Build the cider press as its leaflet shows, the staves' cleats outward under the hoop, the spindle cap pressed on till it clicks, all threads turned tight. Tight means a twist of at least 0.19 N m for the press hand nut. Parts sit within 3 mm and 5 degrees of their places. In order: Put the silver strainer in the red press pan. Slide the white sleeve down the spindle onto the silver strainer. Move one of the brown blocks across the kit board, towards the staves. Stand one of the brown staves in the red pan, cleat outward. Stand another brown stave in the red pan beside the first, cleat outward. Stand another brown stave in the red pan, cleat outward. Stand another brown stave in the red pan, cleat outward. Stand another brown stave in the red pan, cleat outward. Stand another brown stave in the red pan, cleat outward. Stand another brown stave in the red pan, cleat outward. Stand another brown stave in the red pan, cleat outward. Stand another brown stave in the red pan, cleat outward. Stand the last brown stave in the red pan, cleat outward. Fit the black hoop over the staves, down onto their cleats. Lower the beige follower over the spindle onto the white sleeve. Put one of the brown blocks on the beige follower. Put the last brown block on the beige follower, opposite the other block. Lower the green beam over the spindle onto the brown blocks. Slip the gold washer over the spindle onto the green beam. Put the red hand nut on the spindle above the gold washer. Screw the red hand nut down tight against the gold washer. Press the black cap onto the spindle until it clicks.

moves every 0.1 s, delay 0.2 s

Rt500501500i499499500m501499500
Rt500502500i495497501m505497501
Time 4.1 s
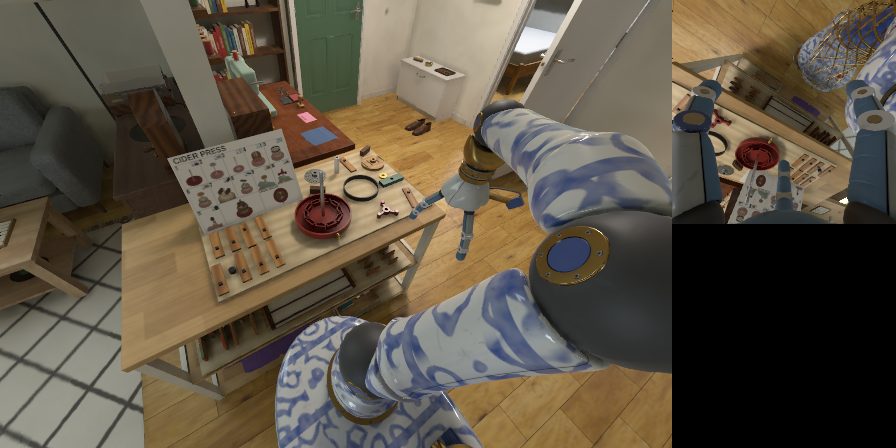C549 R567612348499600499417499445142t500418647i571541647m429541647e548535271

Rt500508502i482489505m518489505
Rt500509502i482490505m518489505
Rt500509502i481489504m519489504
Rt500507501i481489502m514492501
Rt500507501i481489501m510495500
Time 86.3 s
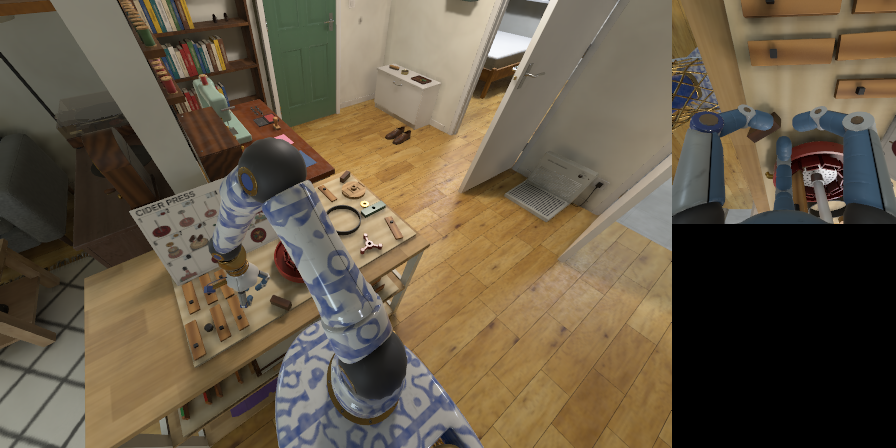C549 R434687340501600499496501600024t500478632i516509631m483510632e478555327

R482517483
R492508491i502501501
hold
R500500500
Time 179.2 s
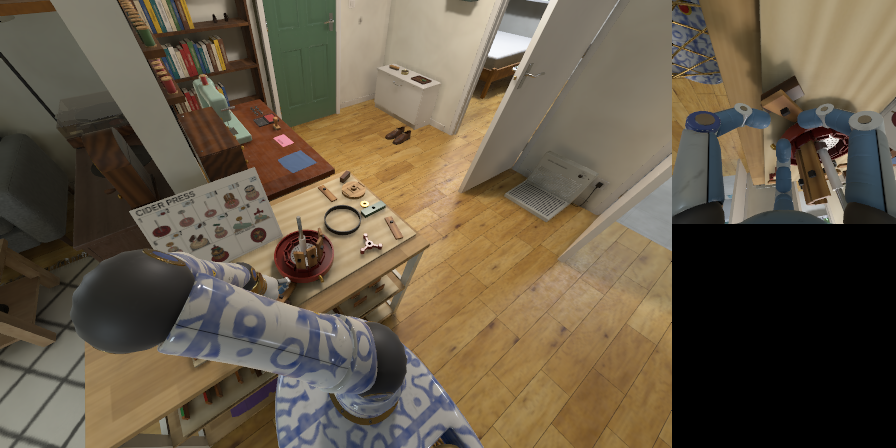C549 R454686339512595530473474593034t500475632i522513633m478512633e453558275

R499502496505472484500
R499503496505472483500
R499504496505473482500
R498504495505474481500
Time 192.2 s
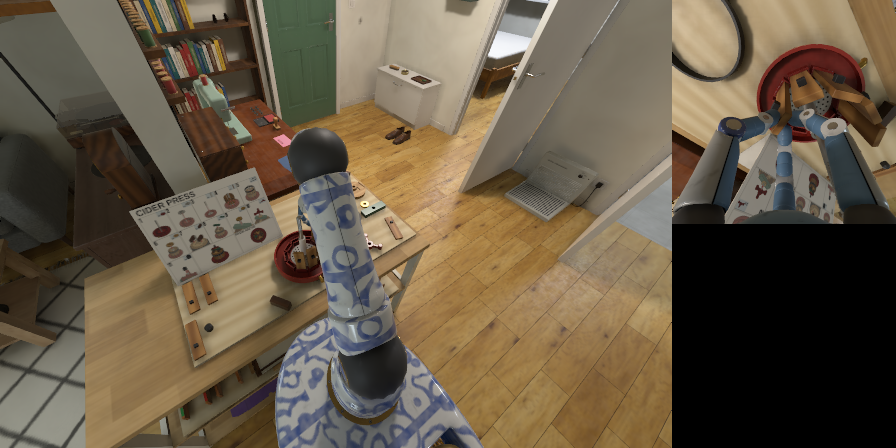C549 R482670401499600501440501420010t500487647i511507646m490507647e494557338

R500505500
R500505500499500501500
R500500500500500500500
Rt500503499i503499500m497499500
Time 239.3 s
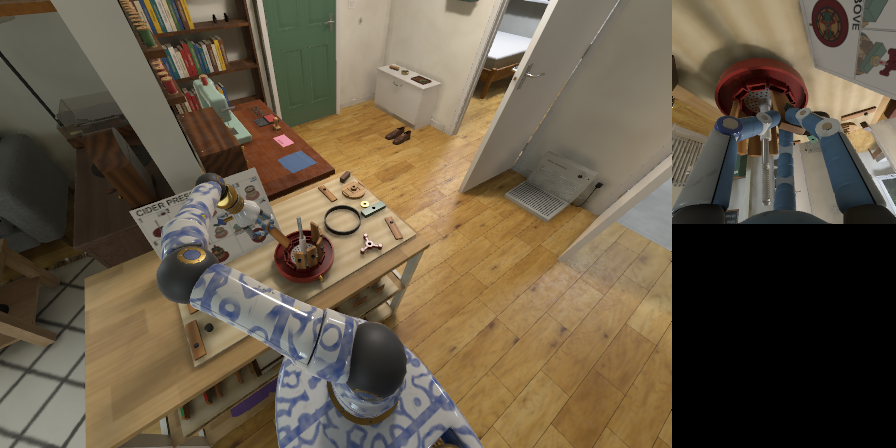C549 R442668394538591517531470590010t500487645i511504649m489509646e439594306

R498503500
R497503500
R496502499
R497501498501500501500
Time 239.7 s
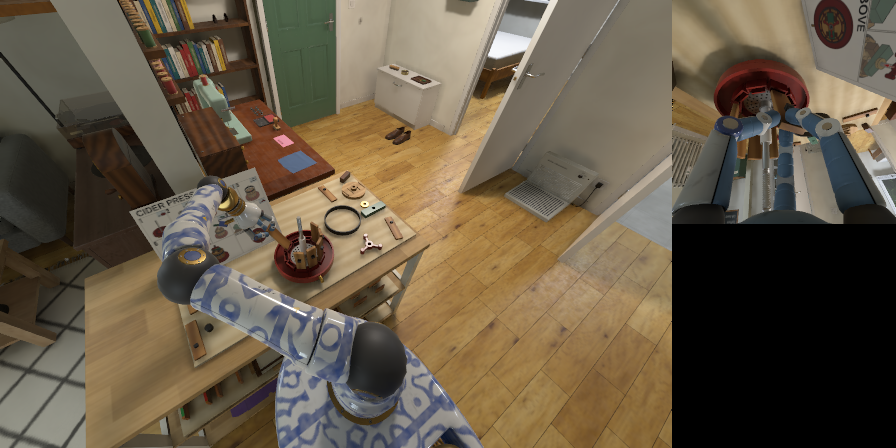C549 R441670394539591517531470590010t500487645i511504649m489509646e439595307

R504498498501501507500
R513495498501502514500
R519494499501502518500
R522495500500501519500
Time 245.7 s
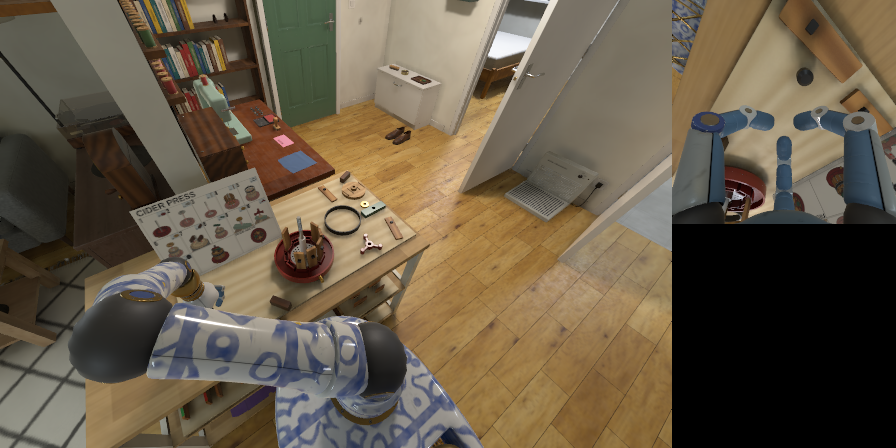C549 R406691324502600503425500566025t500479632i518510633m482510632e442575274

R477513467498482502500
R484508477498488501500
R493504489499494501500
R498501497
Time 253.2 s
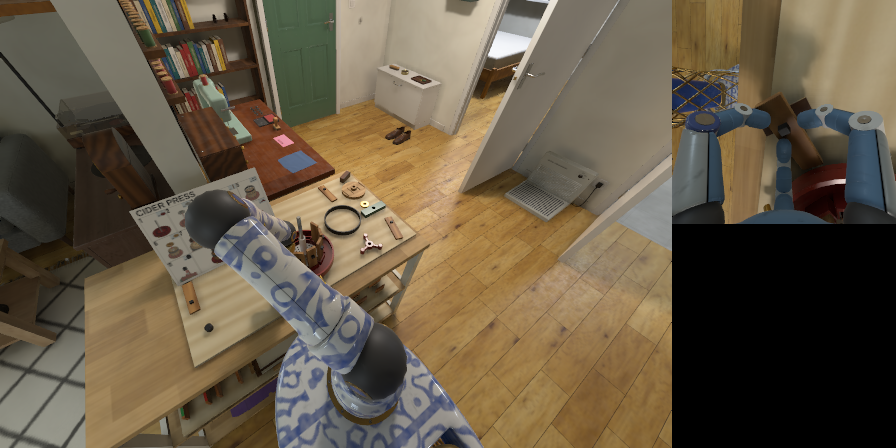C549 R456697343487592463481534592034t500475632i521512632m478512633e454574320

R502484506502497501500
R501487503505493501500e501488490
R500491499509488501500e498487483
R498493496513482501500e499484477
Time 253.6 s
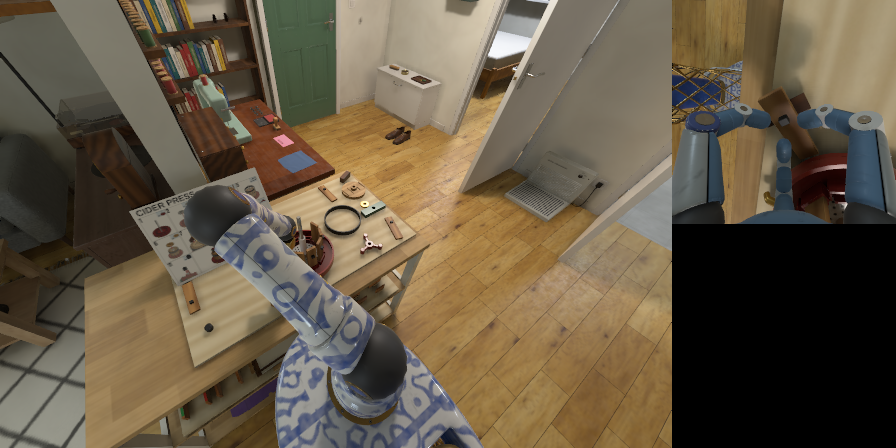C549 R456692345487593465477531592034t500475632i521512632m478512633e456570318

R498495494516477501500e500481473
R497495493517474500500e501481470
R497495492517473498500e501482469
R497494492517472496500e500484467
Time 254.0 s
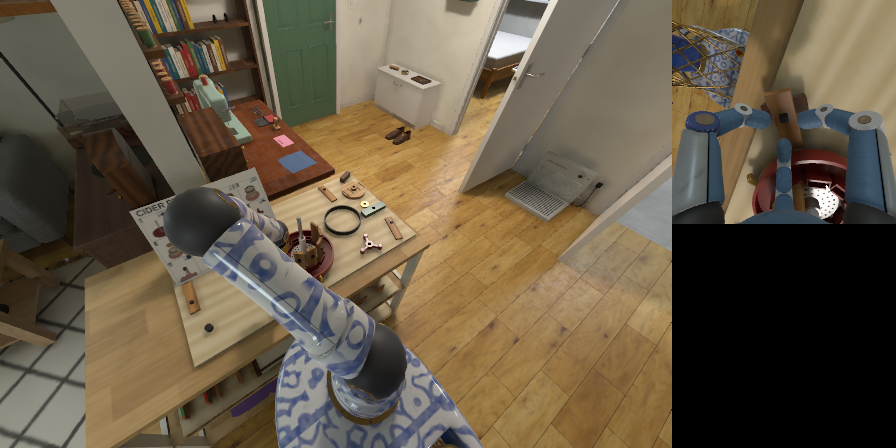C549 R456691344493598480453514587034t500475632i521512632m478512633e456564310

R497494492516472495500e499488467
R496495492516471493500
R496496492516471492500
R497497492515472490500
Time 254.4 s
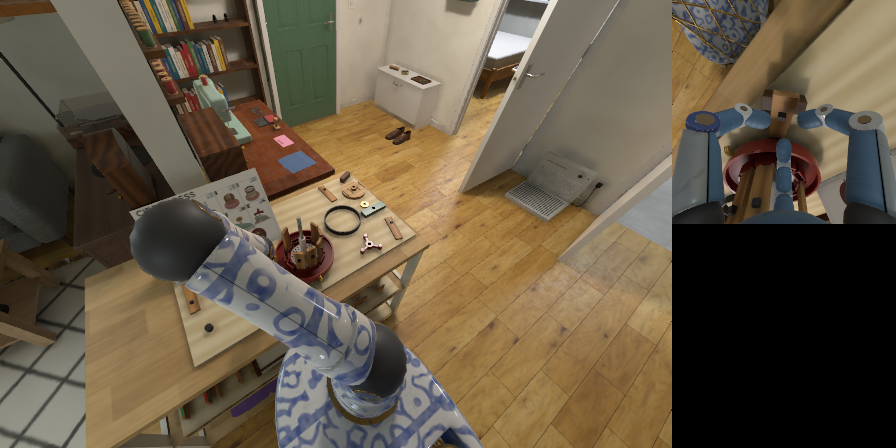C549 R455688341503600506418499557034t500475632i521512632m478512633e456556294

R498498492514473488500
R497499492513473486500
R497501492513474485500
R497502492513474484500
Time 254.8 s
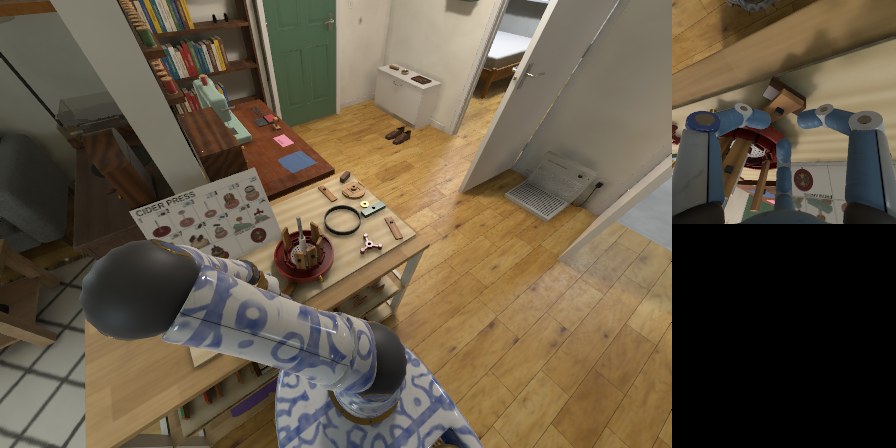C549 R454687338512595529402506520034t500475632i521512632m478512633e452559277

R498503493512475482500
R498504493512476480500
R498505493511477479500
R498506492510477478500e503555440
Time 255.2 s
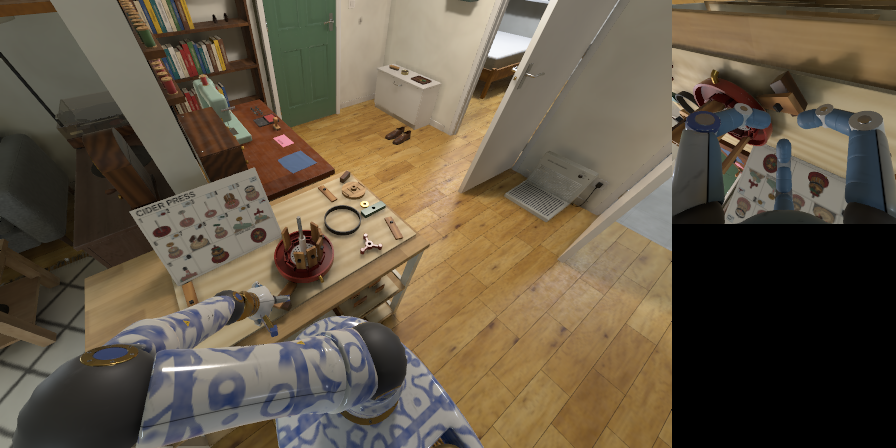C549 R453687336520584550406530487034t500475632i521512632m478512633e447573252

R499507493510479477500e508557445
R498507493510480476500e512557454
R498507493509481474500e515554462
R499507493508483473500e517551468
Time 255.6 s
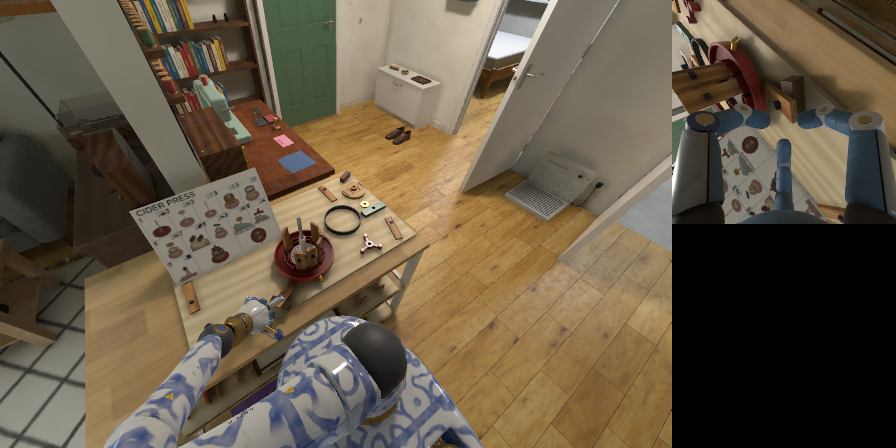C549 R452689334526570567426558468034t500475632i521512632m478512633e449590234

R499507494508484473500e517547475
R498506494507486474500e516542482
R499505495506489477500e512532489
R499504496504493483500e505517496
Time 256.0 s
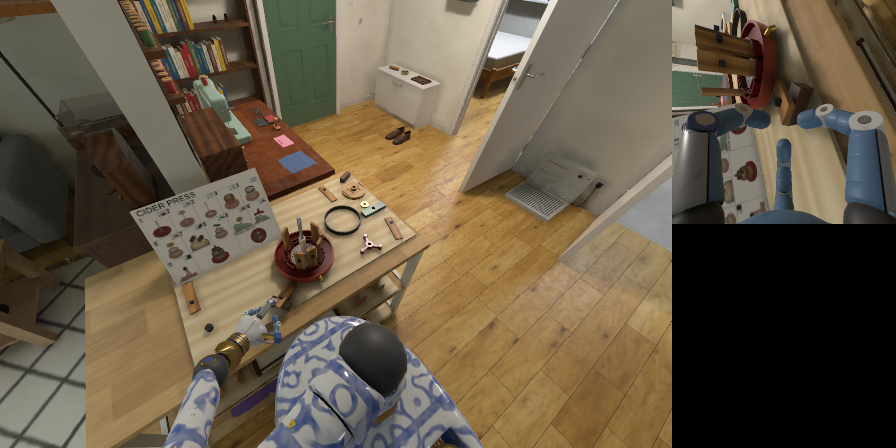C549 R451691331531548582468587462034t500475632i521512632m478512633e457615218

R499503498502496489500e500505500
hold
hold
hold
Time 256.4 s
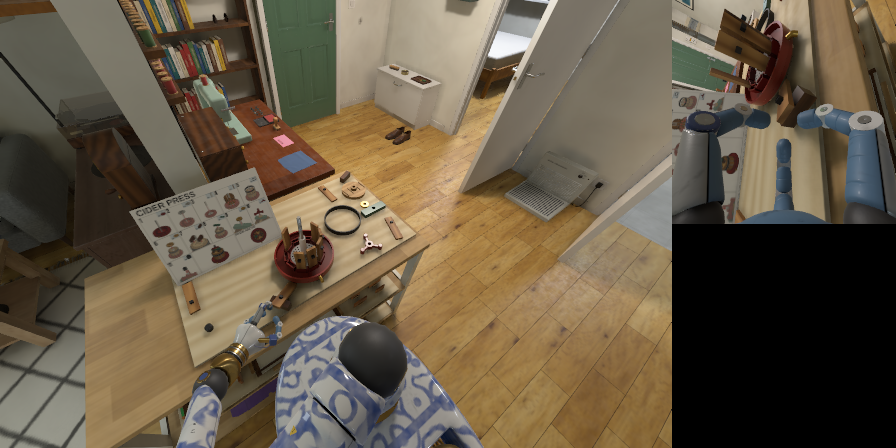C549 R451692330533539586487592464034t500475632i521512632m478512633e458619217

Re496493503
Re487481512
Re482471518
Re479469525
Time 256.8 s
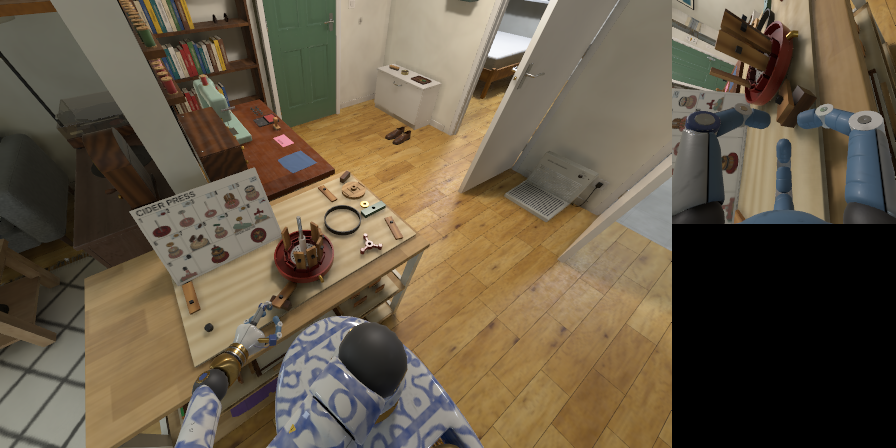C549 R451692330533539586487592464034t500475632i521512632m478512633e456615220

Re480469527
Re481471530
R500499500e482472533
Re483474536
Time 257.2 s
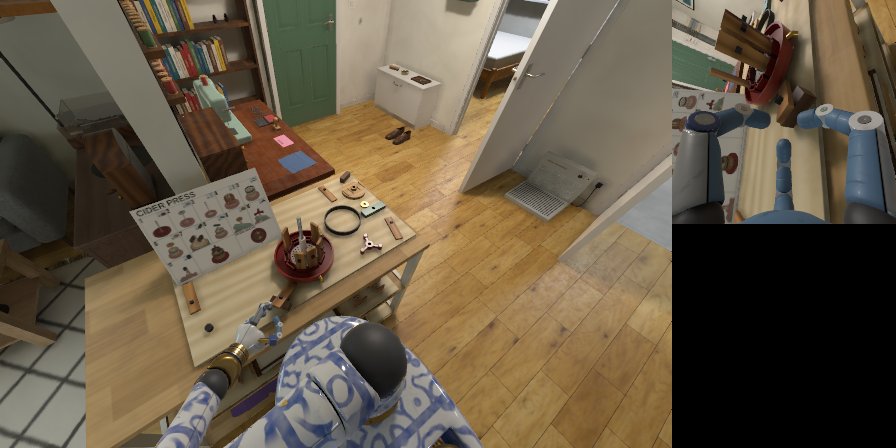C549 R451692330533539586487592464034t500475632i521512632m478512633e448603231

Re483475543
Re484477548
Re486479552
R500500501500500501500e488484555
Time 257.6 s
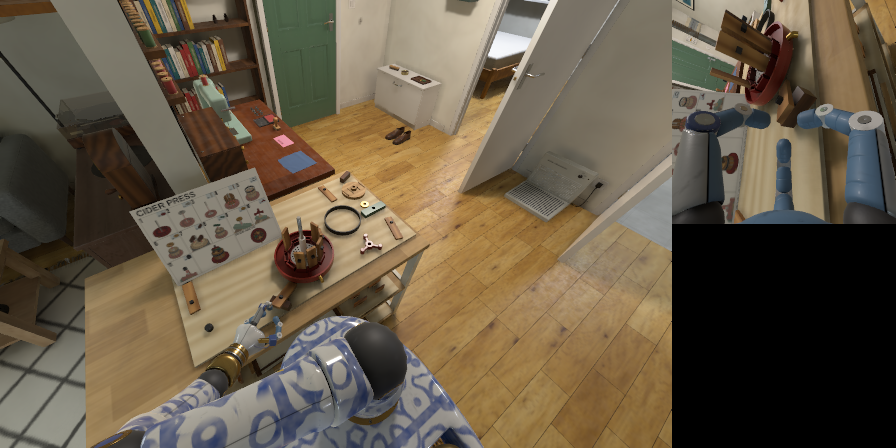C549 R451692330533538586487592464034t500475632i521512632m478512633e441592248

R499499501e492491545
Re497496521
hold
hold
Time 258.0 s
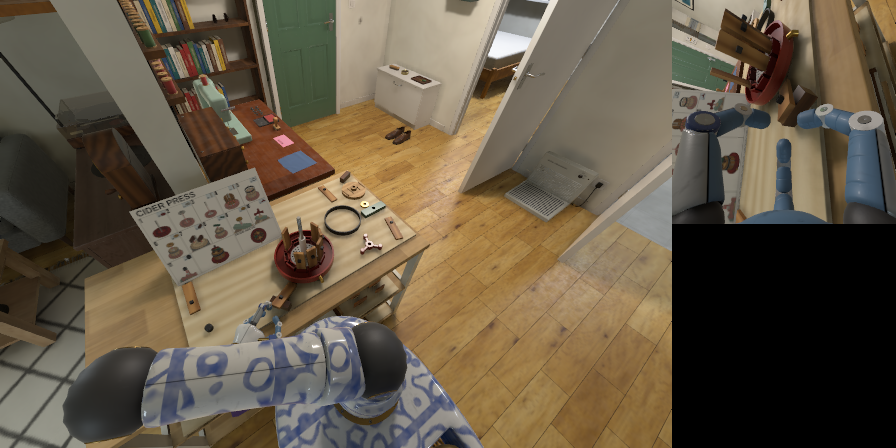C549 R451692330533539586486592464034t500475632i521512632m478512633e437588265

hold
Rt500506501i497498501m503498501
hold
Rt500507500i497498501m503498501
R500500500t500505500i497498501m503498501
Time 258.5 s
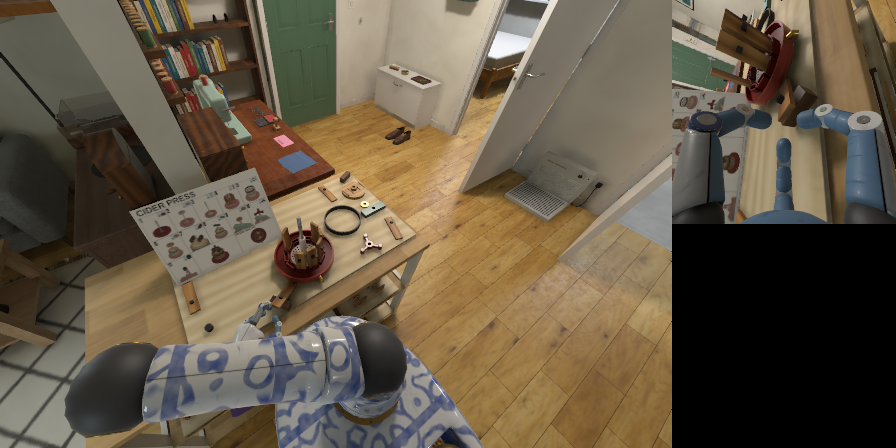C549 R451692330533539586487592464030t500478633i520512633m480512633e437588265

Ri496498501m504498501
hold
Rt500500501i496498501m504498501
Ri497498501
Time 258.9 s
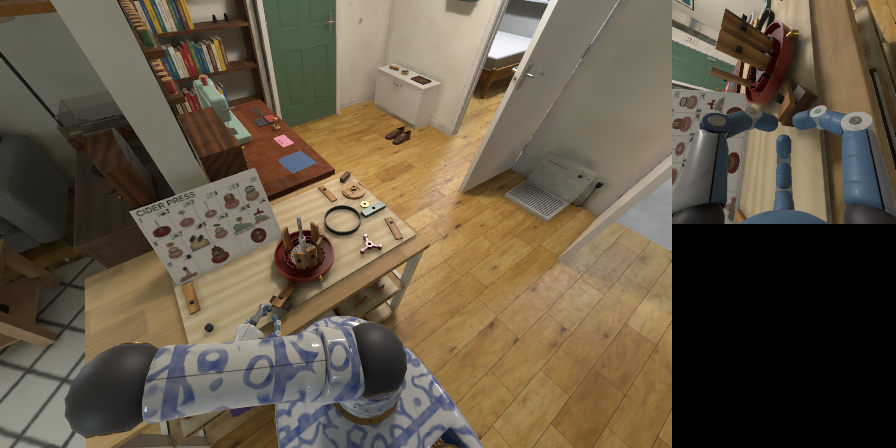C549 R451692330533539586487592464020t500484633i516509634m483509635e437588265

Rt500500501i498499501m502499501
Rt500500501i499500502m500500502
Rt500500501i500500502
Rt500500501i501501502m499501502
R501501500t500499502i503502504m498501504
R503505504501500500500
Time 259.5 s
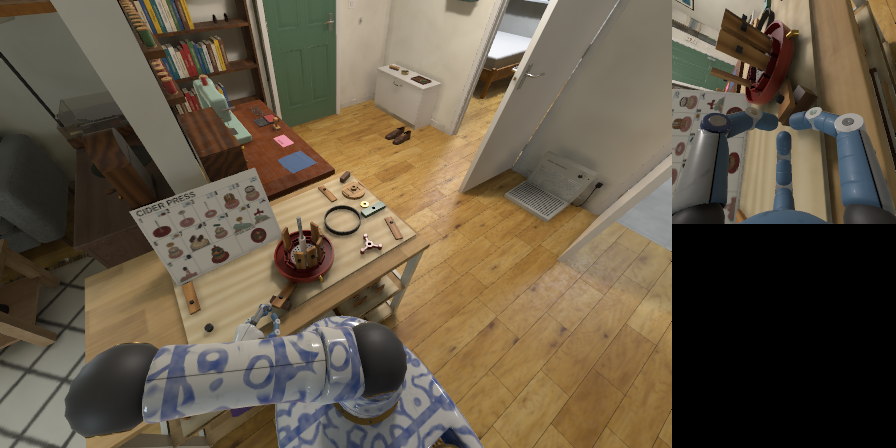C549 R451692330533539586487592464016t500484635i514508637m486508637e437588265

R505509508502500499500i503502503m497502503
R506509512t500500501i503502503m496502503
R506506513i503502503m496502503
R504503508t500499501i503501503m497502503
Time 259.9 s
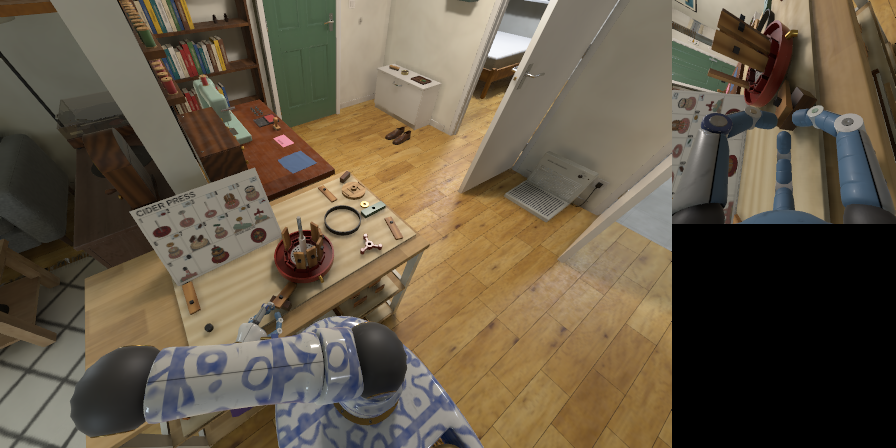C549 R452695333533537587487593465022t500483637i517510641m483510641e436591265

Rt500498503i503502503m497502503
R500500500t500497504i503502503m497502503
Rt500497504i503501502
Rt500496504
Rt500504504i494497501m506497501
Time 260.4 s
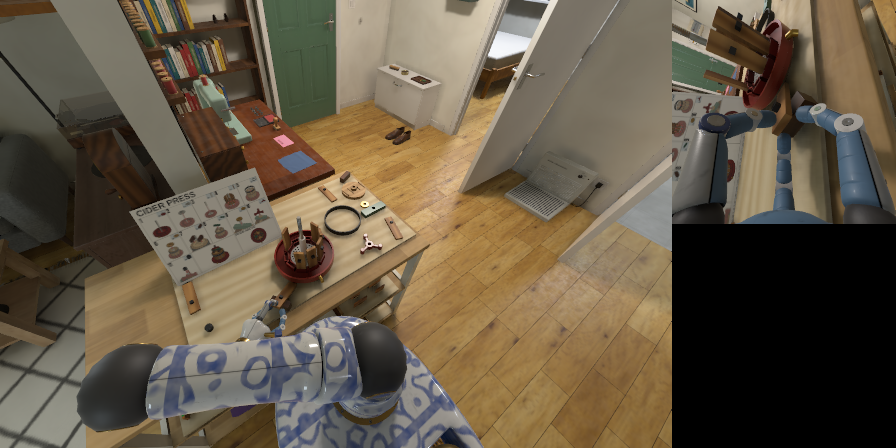C549 R453696335533537587487593465030t500481640i521513645m478513646e435593266

Rt500504504i494497501m506497501
Rt500506503i494497501m506496501
Rt500507501i493496500m508495499
hold
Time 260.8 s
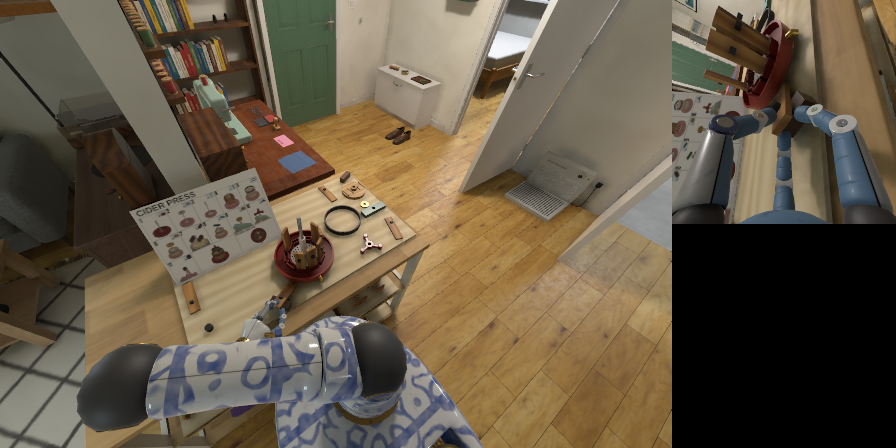C549 R453696336533537587487593465024t500482646i518511647m481511648e435593266

Ri495497499
Rt500506499i494495498m506495498
Rt500508497i493493496m508493496
Rt500509496i492492496m508492496
Rt500511494i493491495m508491495
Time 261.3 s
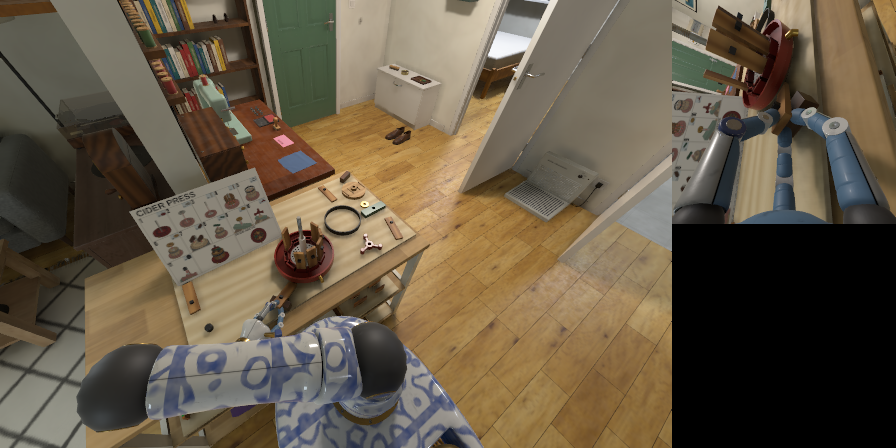C549 R453696335533537587487593465014t500486648i513509648m487509647e435593266

Rt500512493i494490495m506490495
Rt500514491i496490495m504490495
hold
R499497498
R497490493
R496480489
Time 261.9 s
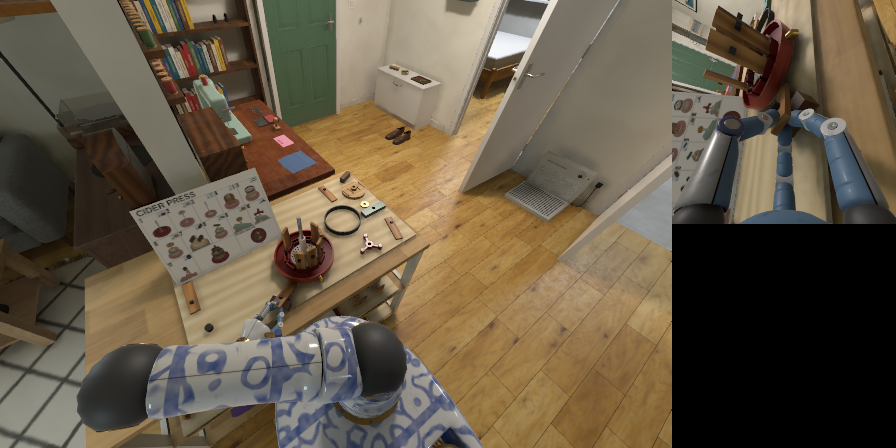C549 R453696335533537587487593465009t500486647i510507646m490507646e435593266

R496469490500500501500
R497464494500501502500
R498469499501503506500
R498478503501506511500
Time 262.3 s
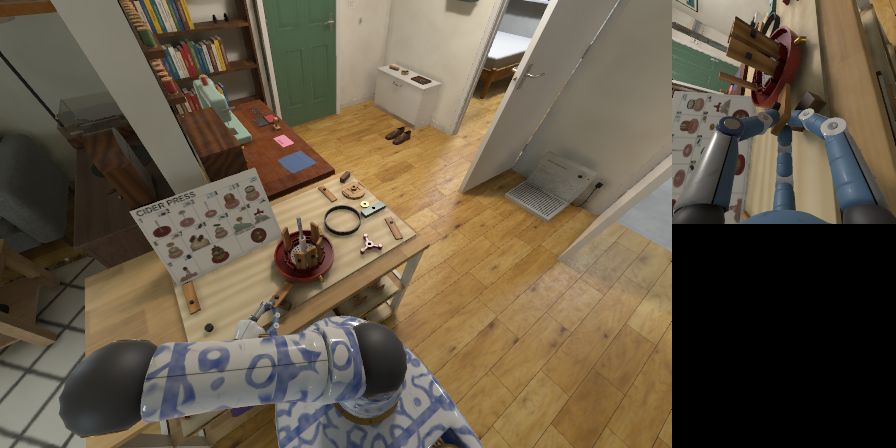C549 R452684331533538586486592465009t500486647i510507646m490507646e440581265

R498485508502509518500
R498489512502512524500
R498490514502515526500
R497489515502516527500
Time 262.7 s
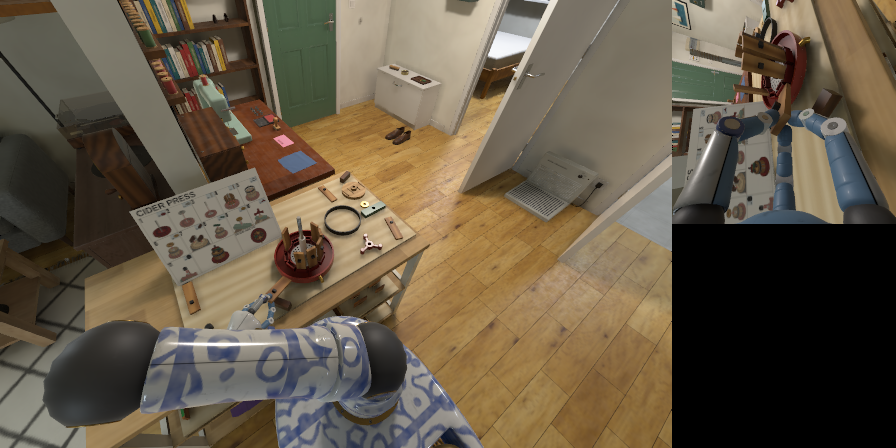C549 R451678333533543584464588469009t500486647i510507646m490507646e444573266

R497489515502517528500
R498489515502518527500
R498490515501519526500
R497490515501519526500
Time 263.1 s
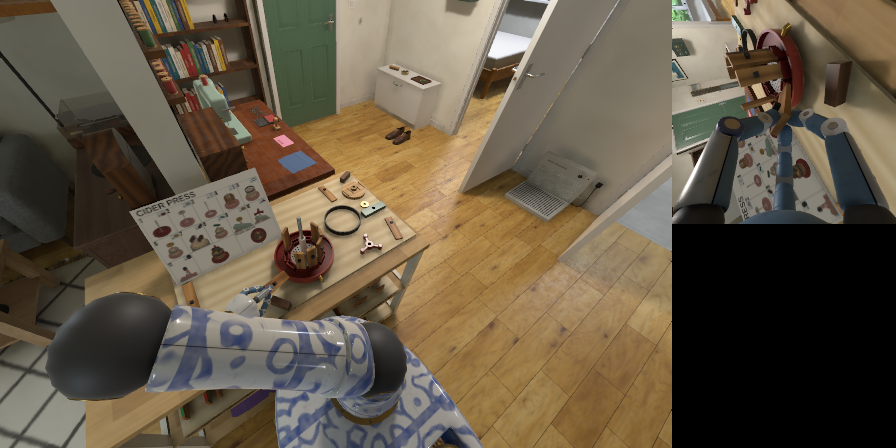C549 R450673340533555576423563487009t500486647i510507646m490507646e449562272

R498489515501520525500
R498489515501521524500
R498489515501522524500
R498489515501522523500
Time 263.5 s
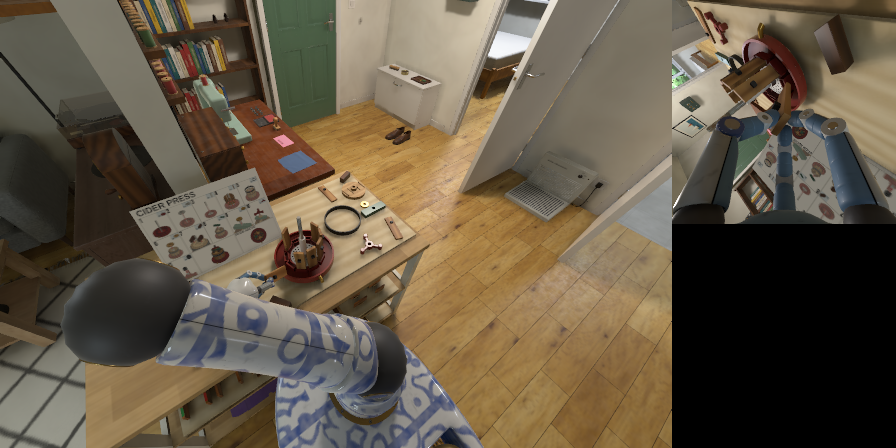C549 R449670346532566568406531514009t500486647i510507646m490507646e455555278

R498489515501523522500
R498490515501524521500
R497490515501525521500
R498489515501525520500
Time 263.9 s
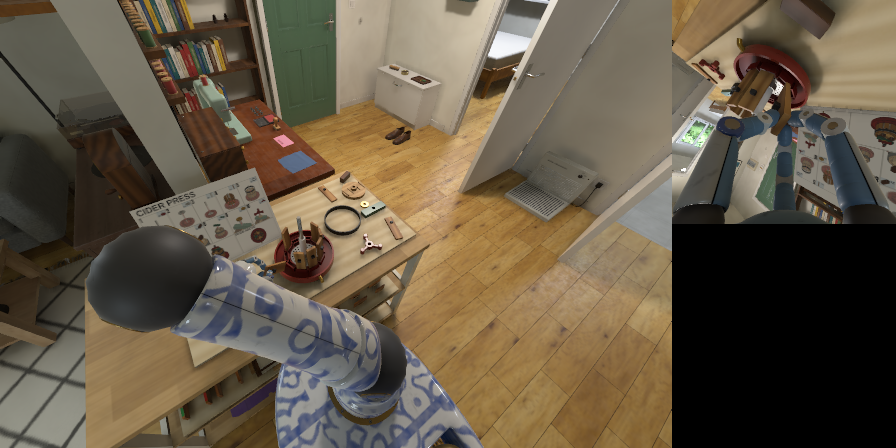C549 R448666352530575559411499546009t500486647i510507646m490507646e460550283

R498489516500526519500
R498490515500527518500
R498490515500527517500
R498490515500527517500
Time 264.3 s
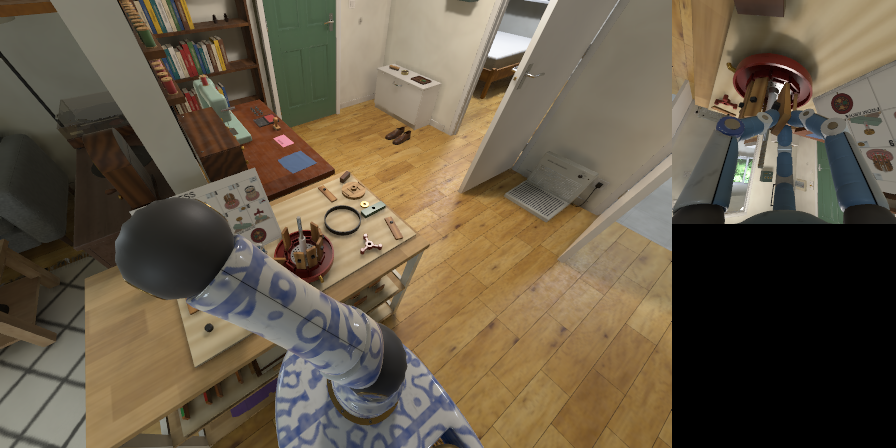C549 R447662358528583548439477576009t500486647i510507646m490507646e465547289

R499490516499528516500
R499491516499529515500
R498492516499529513500
R498492516499530512500
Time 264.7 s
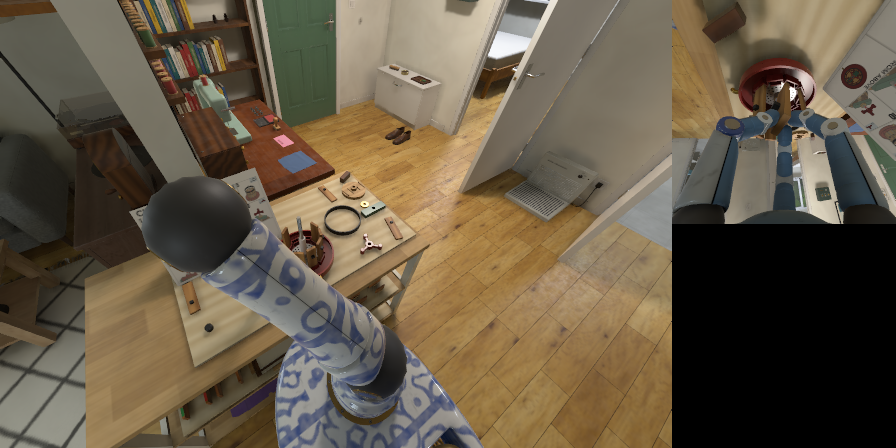C549 R446658363526589538476468592009t500486647i510507646m490507646e467546294

R498493516499530512500
R498495516499530511500
R498496516499530510500
R497497517498531509500
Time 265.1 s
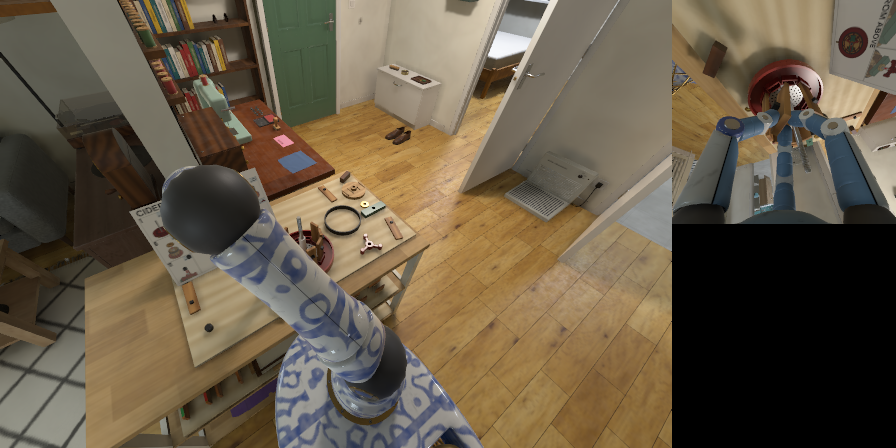C549 R445655370523594524528470591009t500486647i510507646m490507646e468548302

R498498518498531508500
R498500518498531506500
R498500517498532505500
R498500517497531505500
